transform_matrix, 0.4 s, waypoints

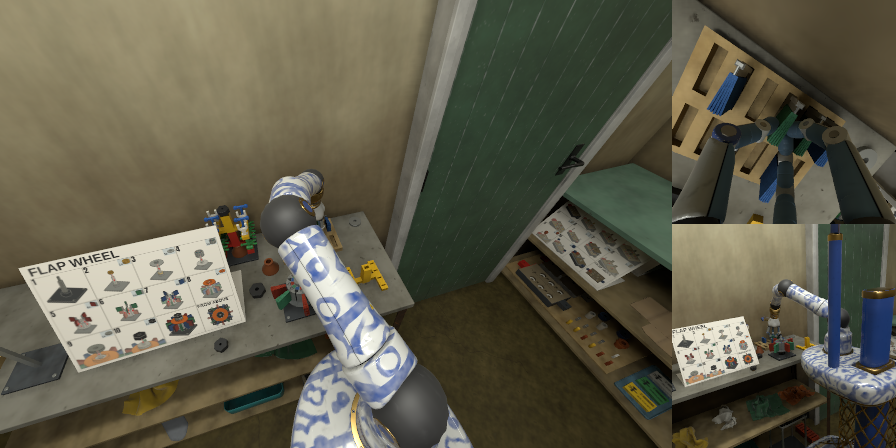R 685 15 52, 24 1 -97, 7 -100 1, 7, tips 0 -15 146, 7 7 143, -7 7 143. Base. Camera 17 127 748, 67 -21 -72, -30 -96 0
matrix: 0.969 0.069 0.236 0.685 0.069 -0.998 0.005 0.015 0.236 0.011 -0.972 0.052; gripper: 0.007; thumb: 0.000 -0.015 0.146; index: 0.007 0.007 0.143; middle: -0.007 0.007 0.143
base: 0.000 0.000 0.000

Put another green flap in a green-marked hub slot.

matrix: 0.961 0.164 0.222 0.680 0.165 -0.986 0.014 0.015 0.222 0.024 -0.975 0.083; gripper: 0.000; thumb: 0.000 0.001 0.137; index: -0.002 -0.005 0.136; middle: 0.002 -0.004 0.136
